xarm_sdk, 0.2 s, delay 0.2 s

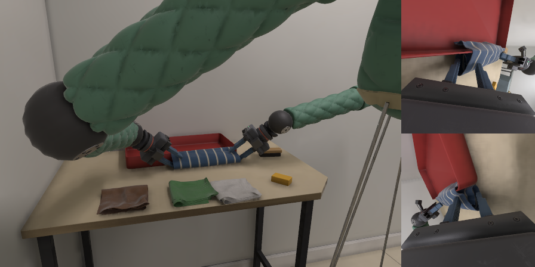R 649 -83 33, 58 50 -64, -39 -52 -76, 37. L 748 141 35, -10 -78 -62, -46 -51 72, 37. Base. Camera -55 697 417, 73 -62 -28, -65 -76 0
right.set_servo_cartesian([648.6, -82.6, 32.6, -130.4, -6.1, -43.9])
right.set_gripper_position(288)
left.set_servo_cartesian([748.3, 140.8, 35.0, 130.4, -18.1, -21.8])
left.set_gripper_position(283)
base.move(0.0, 0.0, 0.0)

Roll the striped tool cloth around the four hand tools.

right.set_servo_cartesian([652.0, -77.7, 32.1, -130.4, -6.1, -44.0])
left.set_servo_cartesian([748.9, 138.7, 35.6, 130.4, -18.1, -21.8])
base.move(-0.1, 0.0, 0.0)
